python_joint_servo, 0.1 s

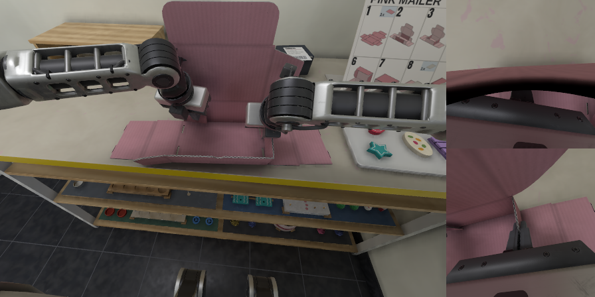R joints 83 31 -92 116 -137 84 -93, 485 -69 45, 63 2 -78, 3 -100 0, 2. L joints 86 40 -90 110 62 -74 62, 503 117 46, 46 -9 -88, -20 -98 0, 0. Torso joints 353. Base. Head 5 50. Camera 116 7 372, 64 6 -76, 9 -100 0
right.servo_j([1.447, 0.540, -1.612, 2.031, -2.395, 1.470, -1.618])
right.gripper.move(0.002)
left.servo_j([1.502, 0.706, -1.579, 1.920, 1.077, -1.291, 1.077])
left.gripper.move(0.000)
torso.move(0.353)
base.move(0.000, 0.000, 0.000)
head.move(0.088, 0.872)

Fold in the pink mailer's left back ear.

right.servo_j([1.438, 0.538, -1.621, 2.020, -2.395, 1.455, -1.626])
right.gripper.move(0.000)
left.servo_j([1.494, 0.782, -1.576, 1.972, 1.110, -1.231, 0.935])
head.move(0.090, 0.870)
